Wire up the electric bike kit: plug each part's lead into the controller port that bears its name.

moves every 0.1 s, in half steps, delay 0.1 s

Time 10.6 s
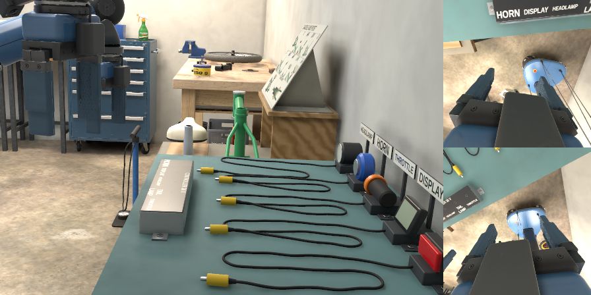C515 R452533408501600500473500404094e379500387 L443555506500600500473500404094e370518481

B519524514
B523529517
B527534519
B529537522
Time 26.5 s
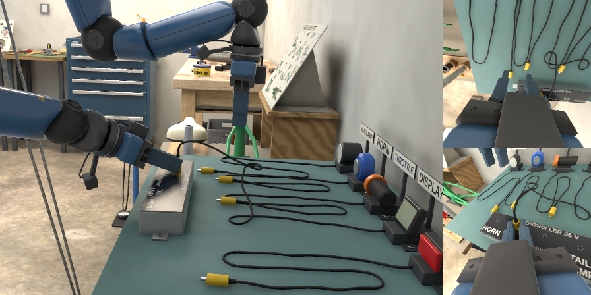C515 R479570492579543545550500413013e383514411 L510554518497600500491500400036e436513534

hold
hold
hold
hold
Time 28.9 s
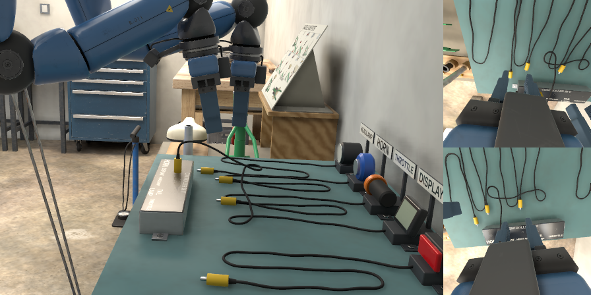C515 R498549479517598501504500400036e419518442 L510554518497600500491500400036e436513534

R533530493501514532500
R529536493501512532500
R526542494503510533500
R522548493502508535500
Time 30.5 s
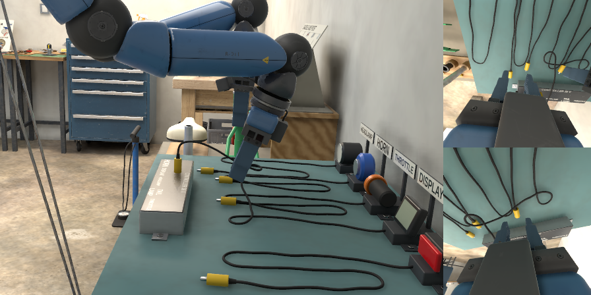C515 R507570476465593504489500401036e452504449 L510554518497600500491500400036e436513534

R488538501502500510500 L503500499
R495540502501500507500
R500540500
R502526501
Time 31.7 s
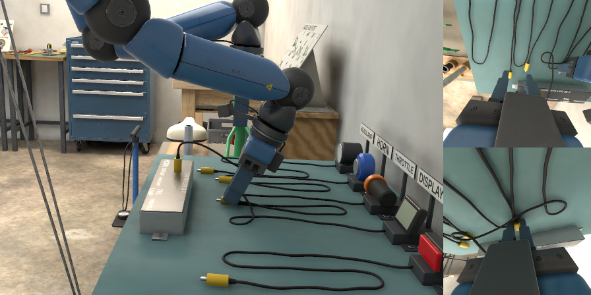C515 R505581476458590505489500401014e459498451 L510554517497600500491500400036e436513534

hold
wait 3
R499480486498500495500
R496460469496500486500
R486452458496500482500
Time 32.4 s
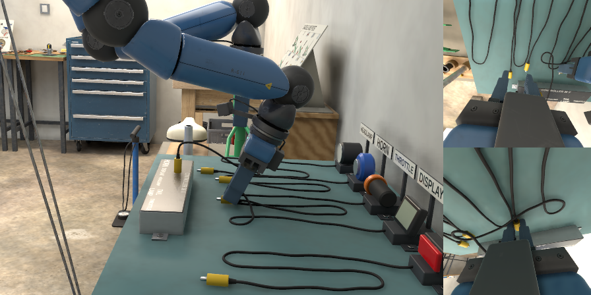C515 R505579475459591505489500401013e456501450 L510554518497600500491500400036e436513534

R477452454497498480500
R468456449497498476500
R458464443497500471500
R445472441496500469500
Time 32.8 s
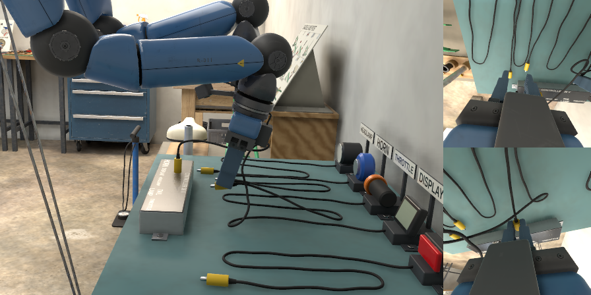C515 R501569465475597502490500401013e438512443 L510553517497600500491500400036e436513534

R437482444495500468500
R438492451496500466500
R450496462496500466500
R463496471496500466500
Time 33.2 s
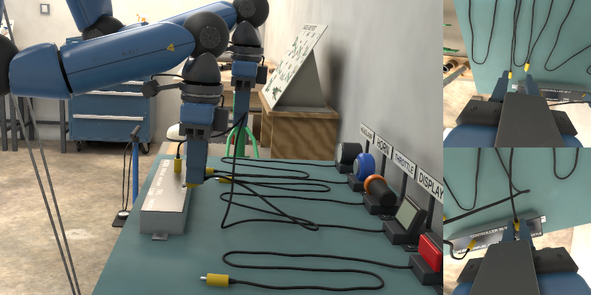C515 R490565454497600500489500401013e411519436 L510554517496600500491500400036e436513534

R474494481496500466500
R482494488495500463500
R489494492495500463500
R493494496496500464500
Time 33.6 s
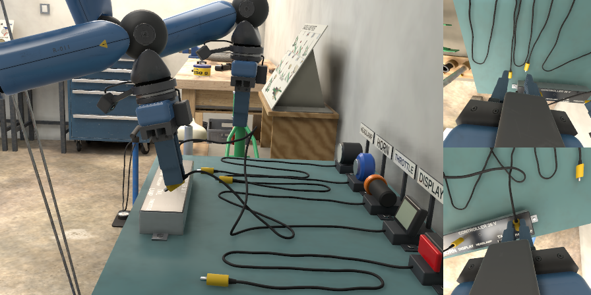C515 R482564448527596496489499401013e390518430 L510553517497600500491500400036e436513534

R495494497496500466500
R495494497496500466500
R494494499496500464500
R494494499496500464500
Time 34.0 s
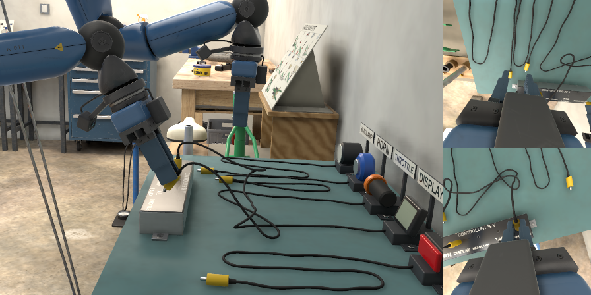C515 R481563447549587493489499401013e375514423 L510553517497600500491500400036e436513534

R496494500496500464500
R496494500496500464500
R494494499496500466500
R495494502496500469500
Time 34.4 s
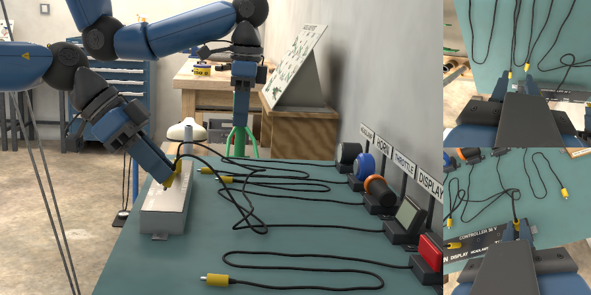C515 R479561447573568491488499401013e368510414 L510553517497600500491500400036e436513534

R497496501498500474500
R497498501498500483500
R499498502499500493500
hold
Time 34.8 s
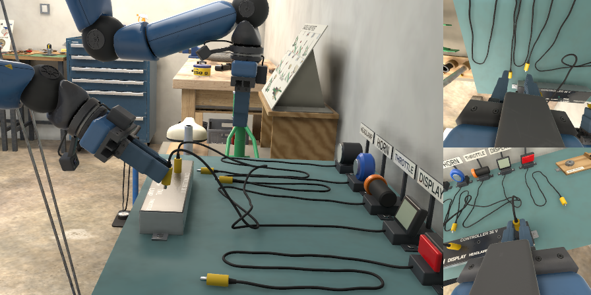C515 R479560447585552490489499401013e368508406 L510553517497600500491500400036e436513534

hold
hold
hold
hold
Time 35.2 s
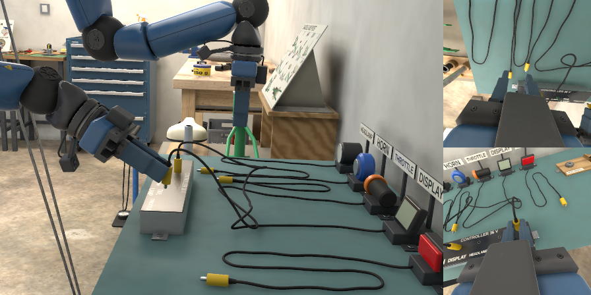C515 R479560447585552490489500401013e368508406 L510553517497600500491500400036e436513534

R502512496499500488500
R504524497498500478500
R502526501500500484500
R500520500
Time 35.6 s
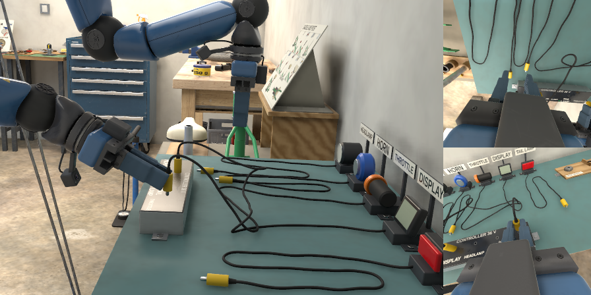C515 R479564447589543490489500401013e369508405 L510553517497600500491500400036e436513534

R498514499
R498512499
R500514500
R500516500499500502500
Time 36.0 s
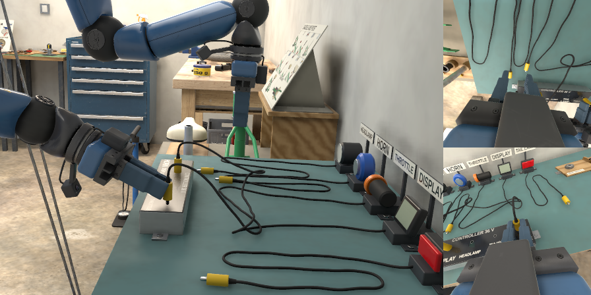C515 R479567447590543490489500401013e371509406 L510553517497600500491500400036e436513534

R499520497500500504500
R497524496501500507500
R497528496500500509500
R497526496
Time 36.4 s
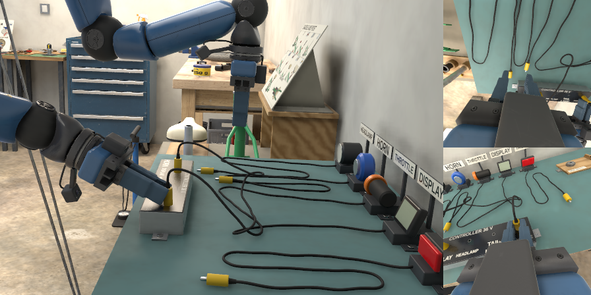C515 R479569447590543490489500401013e371509407 L510553518497600500491500400036e436513534

R496528495500500509500
hold
R494530494501500512500
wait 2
R496518495501500507500
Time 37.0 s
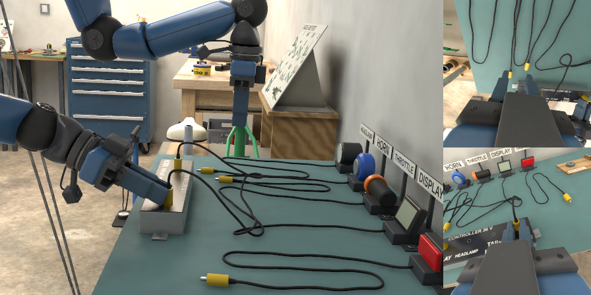C515 R479569447590542490489500401013e372509407 L510553518497600500491500400036e436513534

R498508499501500503500
R498502499499500502500
R500498500500500500500
R500496500
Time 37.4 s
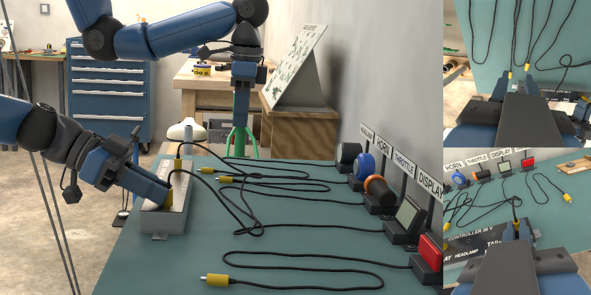C515 R479569447590542490489500401013e372509406 L510554518497600500491500400036e436513534

hold
hold
hold
R500500500500500500500
hold
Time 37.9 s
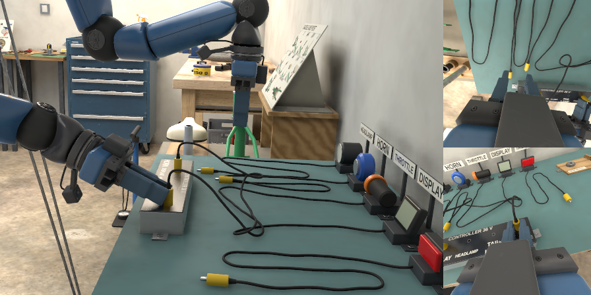C515 R479569447590543490489500401013e371509407 L510553517497600500491500400036e436513534

hold
hold
R500500500500500500523
hold
hold
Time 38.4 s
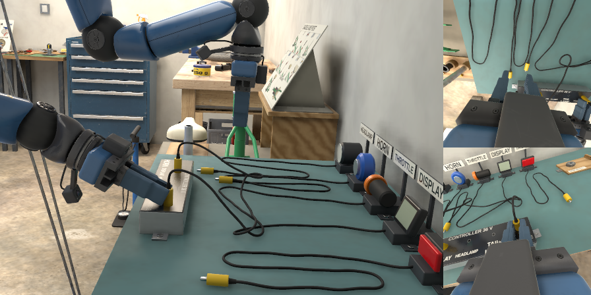C515 R479569447590543490489500401013e371509407 L510553517497600500491500400036e436513534

hold
hold
hold
hold
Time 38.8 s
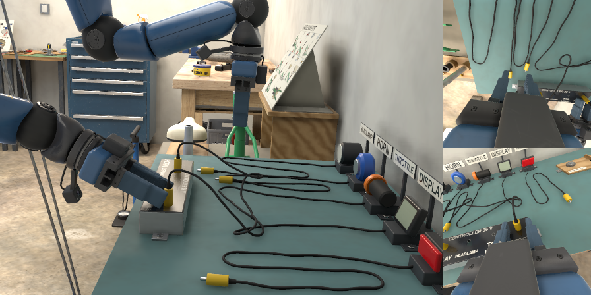C515 R479569447590543490489500401036e372509407 L510553517497600500491500400036e436513534

hold
L498502495501502503500
L496504482502500510500
L495512470502500517500
L495528463502500522500
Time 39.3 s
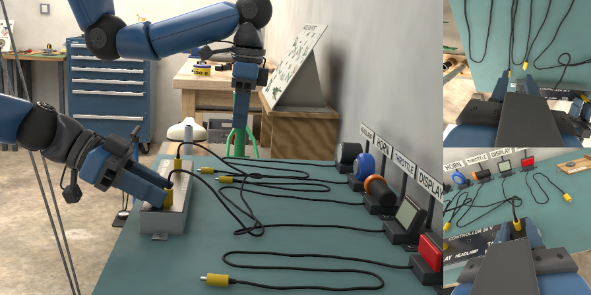C515 R479569447590543490489500401036e372509407 L510554516493600501491500400036e438512533

R496494500 L494540465504500527500
R486480501500500504500 L493542476502500530500
R476470503500500509500 L491538486502500526500
R473464504501498512500 L494536494501500514500
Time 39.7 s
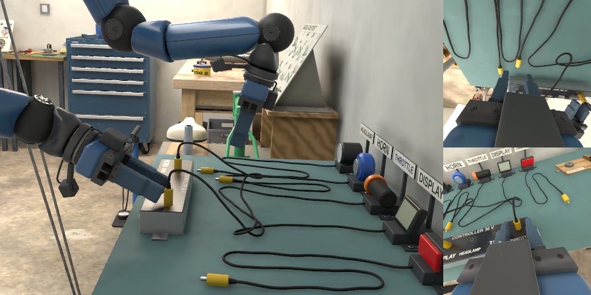C515 R478567447589544490489500401036e371508405 L508562509473596503491500400036e447507529

R479468505502498510500 L497530496499500506500
R489484503502500505500 L498516499
R497496501 L499504502500500500500
hold
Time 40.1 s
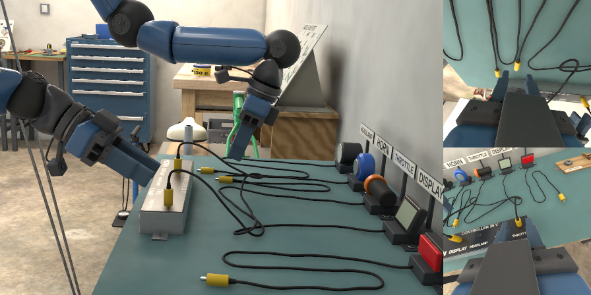C515 R473562448586550491489500401036e370506400 L508568508466594503491500400036e451504528

hold
hold
hold
L499500497
L501500498
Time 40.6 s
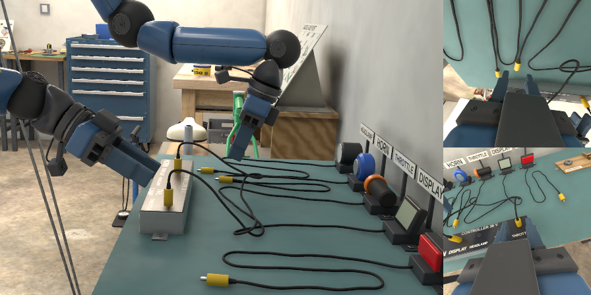C515 R473562448586550491489500401036e370506400 L508568508466594503491500400036e451504528

hold
hold
R493478501501502512500 L490510502500500504488
R485454499502502522500 L483522502501500507500
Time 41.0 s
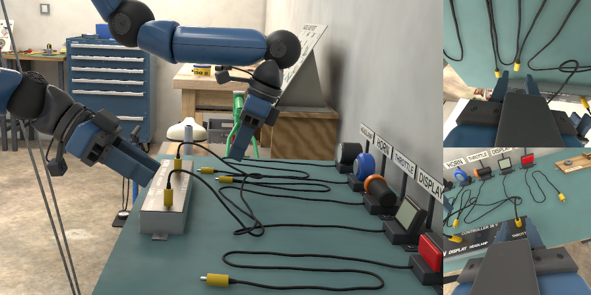C515 R473561448585551490489500401036e370506400 L508569508465594503491500400036e452504528

R486444492503502529500 L483532502502500510500
R497444485503500533500 L487536502502500510500
R511456474503500533500 L495536502501500507500
R525472466504500531500 L499534502
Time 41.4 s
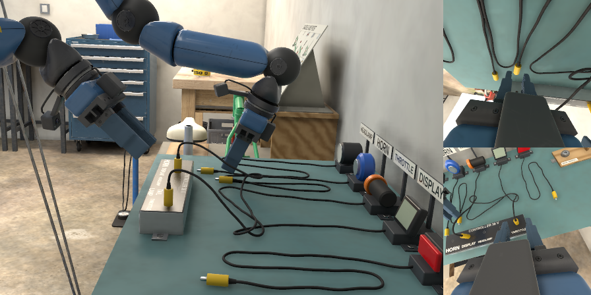C515 R471549445571570491488499401036e363505405 L504576508459591504491500400024e454503527

R537484456504498531500 L502524501
R544492447503498533500 L500514500
R543496448504498531500 L501506498500500500476
R534498457503500524500
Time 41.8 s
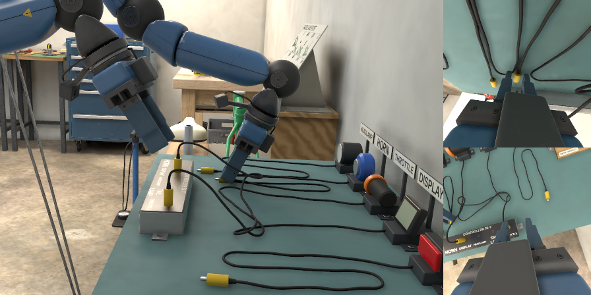C515 R480546435552585494489499401036e369513429 L504581508458591504491500400024e457501526

R520500470501500514500
hold
hold
R497500501
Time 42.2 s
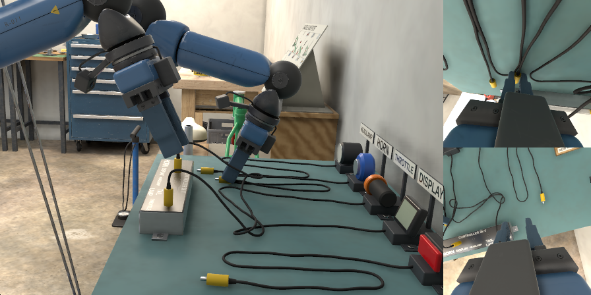C515 R484546430544590495489500401036e382517434 L505581508458591504491500400013e457500526

hold
hold
hold
hold
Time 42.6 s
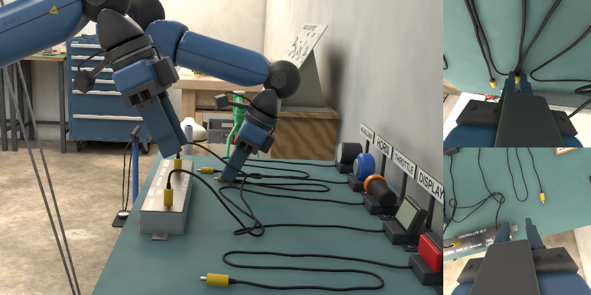C515 R484546430544589495489500401036e381517434 L504581508458591504491500400013e457500526

hold
hold
hold
R510500490502500505500 L502478501498500490500
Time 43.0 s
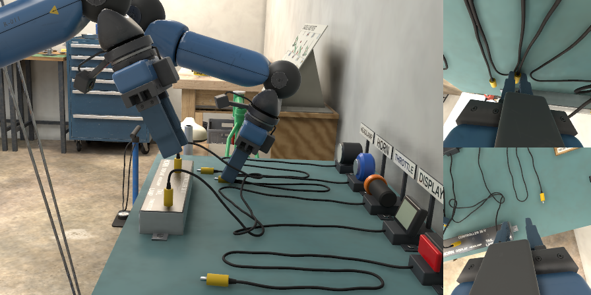C515 R484546430544589495489500401036e381517434 L504581508458591504491500400013e457500526

R520500475502500513500 L504456500499500481500
R530502464501500519500 L500444500497500476500
R533508459502500522500 L496440500495500470500
R533512459503500524500 L489450499497502467500
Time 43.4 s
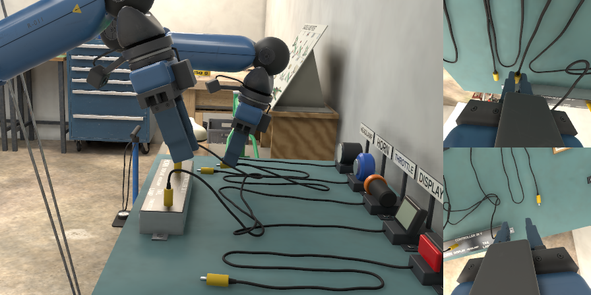C515 R489547424535594496489500401036e392519435 L505571508473596502491500400013e447507529

R532512461503500524500 L485462499497502467500
R530516461501500523500 L479472500496502466500
R526520464501500523500 L475480500496504466500
R524520468503500524500 L470486500496504466500
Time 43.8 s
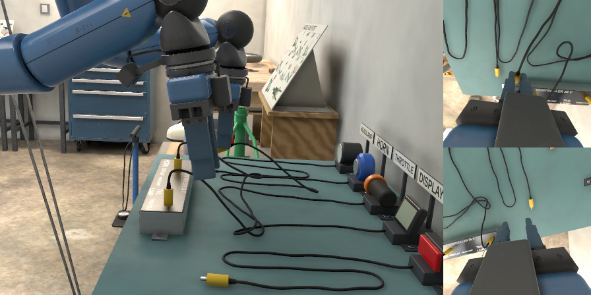C515 R496550415517599498489500401036e411519432 L501563508499600500489500401013e429515533

R521522468503500524500 L469488499496504466500
R520528472501500523500 L468490501496504466500
R519532474501500523500 L468492501495504468500
R516534474503500524500 L468494501495504468500
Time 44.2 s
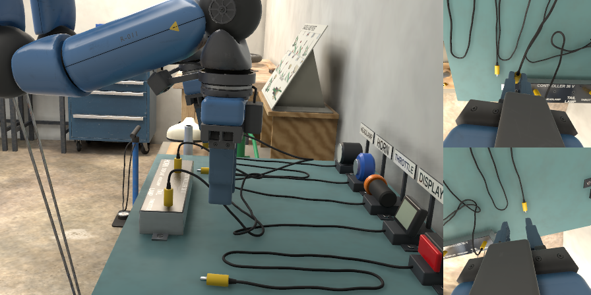C515 R501556408498600500489500401036e425517428 L494561508525597496486500401013e410519539

R515536476503500524500 L466494500493504467500
R510536481501500523500 L466494500494504465500
R507532483502500522500 L468494501496504466500
R504526488502500517500 L469494499493504467500
